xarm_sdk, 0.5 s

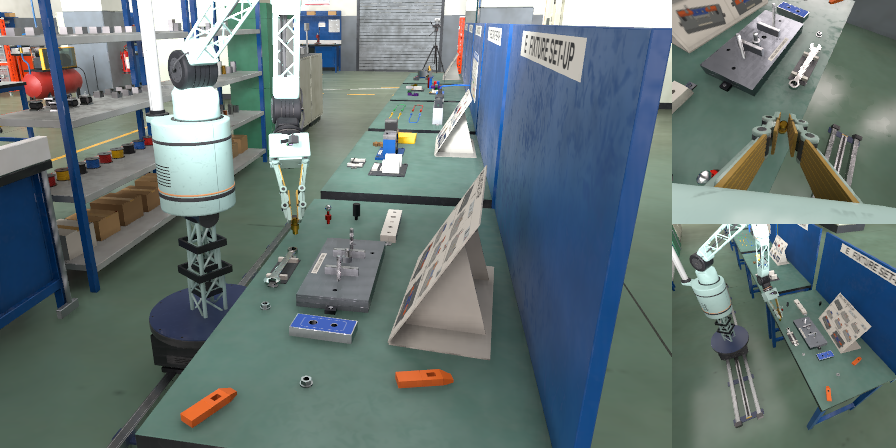R -122 -711 72, -38 -50 -78, -80 60 0, 15. Base. Camera -1095 -1820 586, 67 65 -35, 69 -72 0
arm.set_servo_cartesian([-122.4, -710.7, 71.6, 179.9, -38.4, -127.1])
arm.set_gripper_position(72)
base.move(0.0, 0.0, 0.0)

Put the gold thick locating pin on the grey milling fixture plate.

arm.set_servo_cartesian([-144.0, -772.4, 129.8, 179.9, -38.5, -124.7])
arm.set_gripper_position(58)
